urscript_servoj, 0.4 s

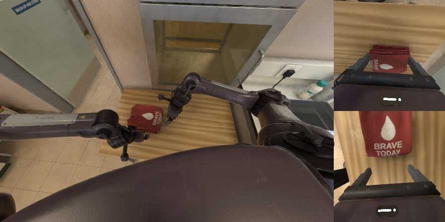R joints 49 46 -65 108 -73 -24 -108, 435 -110 145, 12 28 -95, 91 -41 0, 106. L joints 87 38 -117 130 -57 -40 149, 358 82 156, 34 -15 -93, 40 92 0, 110. Torso joints 785. Base. Camera 121 -18 741, 50 -13 -86, -26 -97 0
servoj([0.8472, 0.8073, -1.1267, 1.8879, -1.2792, -0.4165, -1.8910]) # right
rq_move(10) # right
servoj([1.5130, 0.6639, -2.0338, 2.2640, -0.9964, -0.6922, 2.5987]) # left
rq_move(0) # left
set_torso([0.785])
set_base([0.000, 0.000, 0.0000])

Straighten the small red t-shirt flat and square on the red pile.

servoj([0.9309, 0.8726, -1.1458, 1.9723, -1.2704, -0.3278, -1.8405]) # right
rq_move(1) # right
